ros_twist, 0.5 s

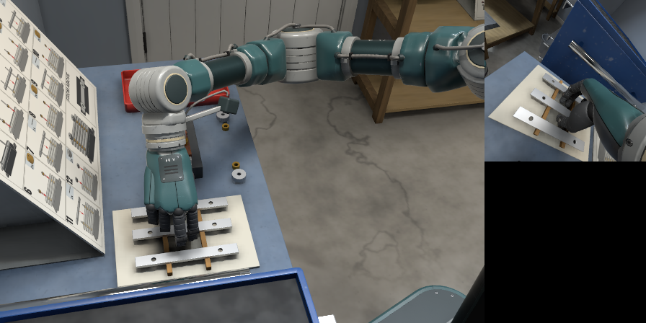R 540 -309 28, 0 0 -100, 39 92 1, 24, tips 15 27 124, 24 66 125, 6 66 126, -10 40 66, -21 39 59. Camera 825 211 782, -42 -56 -72, -82 57 5

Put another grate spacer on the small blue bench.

twist: {linear: {x: -0.036, y: -0.061, z: 0.182}, angular: {x: 0.00, y: 0.02, z: 0.00}}
gripper: {position: 0.024}
thumb: {thumb_x: 0.000, thumb_y: 0.000, thumb_z: 0.000}
index: {index_x: 0.000, index_y: 0.000, index_z: 0.000}
middle: {middle_x: 0.000, middle_y: 0.000, middle_z: 0.000}
ring: {ring_x: 0.000, ring_y: 0.000, ring_z: 0.000}
little: {little_x: 0.000, little_y: 0.000, little_z: 0.000}
